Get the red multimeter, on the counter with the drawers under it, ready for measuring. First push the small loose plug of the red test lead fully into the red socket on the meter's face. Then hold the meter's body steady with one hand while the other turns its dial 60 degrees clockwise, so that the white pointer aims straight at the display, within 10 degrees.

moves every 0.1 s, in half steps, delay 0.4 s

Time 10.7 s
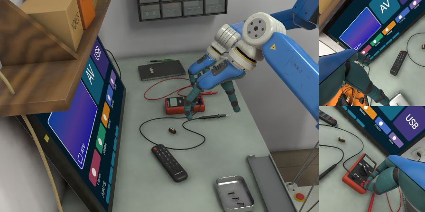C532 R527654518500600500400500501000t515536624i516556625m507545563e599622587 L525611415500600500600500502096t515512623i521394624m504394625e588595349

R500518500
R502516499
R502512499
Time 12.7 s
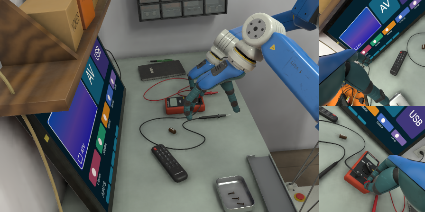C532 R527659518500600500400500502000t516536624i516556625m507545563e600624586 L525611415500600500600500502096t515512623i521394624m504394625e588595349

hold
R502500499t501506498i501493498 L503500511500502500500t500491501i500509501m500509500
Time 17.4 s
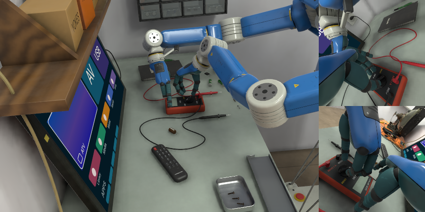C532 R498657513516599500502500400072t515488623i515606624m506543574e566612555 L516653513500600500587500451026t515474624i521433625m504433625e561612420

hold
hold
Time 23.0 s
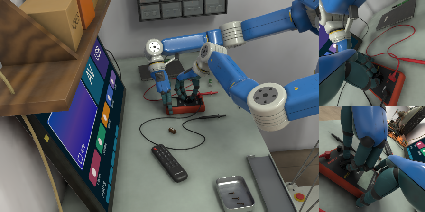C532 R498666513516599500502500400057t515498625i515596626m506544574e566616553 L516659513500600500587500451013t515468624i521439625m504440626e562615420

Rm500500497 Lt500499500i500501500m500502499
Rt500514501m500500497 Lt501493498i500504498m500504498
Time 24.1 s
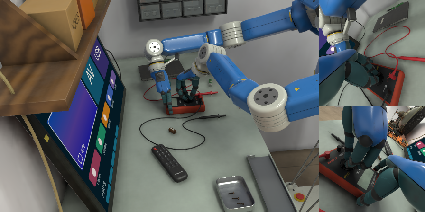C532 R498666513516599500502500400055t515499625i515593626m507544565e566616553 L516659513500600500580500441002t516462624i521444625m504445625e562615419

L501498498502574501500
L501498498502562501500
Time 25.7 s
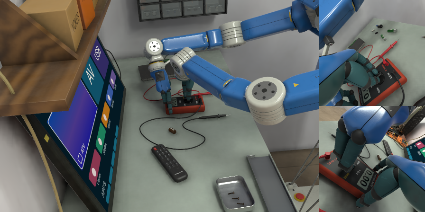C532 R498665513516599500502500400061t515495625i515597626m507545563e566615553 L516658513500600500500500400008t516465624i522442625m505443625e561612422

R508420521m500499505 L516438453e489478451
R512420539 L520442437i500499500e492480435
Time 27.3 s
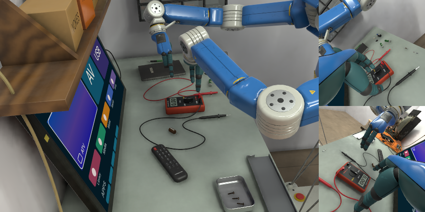C532 R502635529516599500502500400071t516488623i515603624m507543574e569602566 L523634492500600500500500400050t515486624i521421626m504420626e560604399

hold
hold
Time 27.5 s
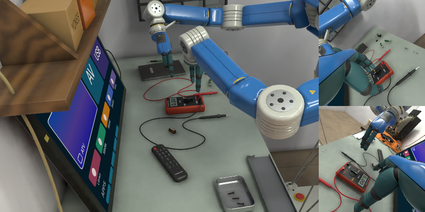C532 R502635529516599500502500400071t516488623i515603624m507543574e569602566 L523634492500600500500500400050t515486624i521421626m504420626e560604399

hold
hold
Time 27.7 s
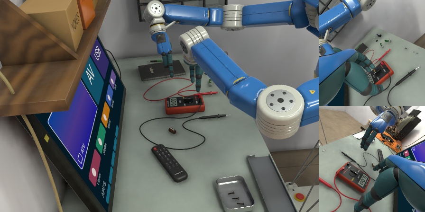C532 R502635529516599500502500400071t516488623i515603624m507543574e569602566 L523634492500600500500500400050t515486624i521421626m504420626e560604399

done
